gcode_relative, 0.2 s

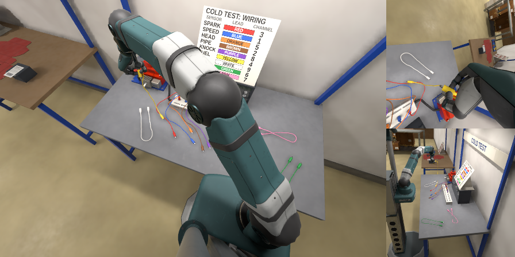R 409 589 378, 45 -21 -87, -26 90 -35, 1, tips 18 34 106, 18 57 107, 6 45 63. Base. Head 21 61. Camera 1 196 840, 45 17 -88, 35 -94 0

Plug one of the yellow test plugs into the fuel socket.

G91 G1 X3.2 Y-9.9 Z46.4 A-4.7 B-3.7 C12.4 S0.0
M100 (thumb) 0.1 2.0 -1.0
M100 (index) -0.2 -2.2 -1.1
